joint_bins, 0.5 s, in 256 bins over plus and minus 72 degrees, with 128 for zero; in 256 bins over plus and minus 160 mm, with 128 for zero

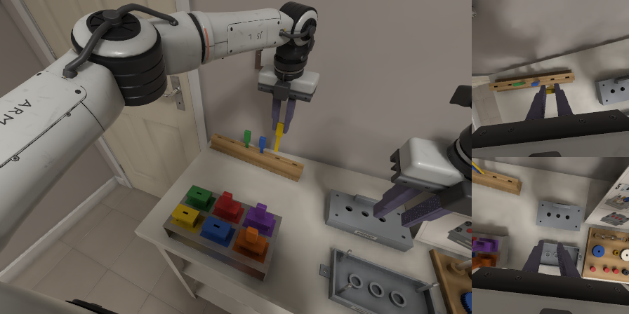R joints 117 51 -102 125 -82 86 -102, 404 -200 188, 20 -2 -98, -11 -99 0, 34. L joints 105 0 -106 43 -73 81 -151, 636 30 182, 18 -3 -98, -22 -98 -1, 21. Torso joints 388. Base. Camera 149 23 501, 70 21 -69, 28 -96 0

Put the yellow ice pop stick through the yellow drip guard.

128 128 128 128 128 128 128 68 146 164 125 196 128 123 160 32 128 128 128 128
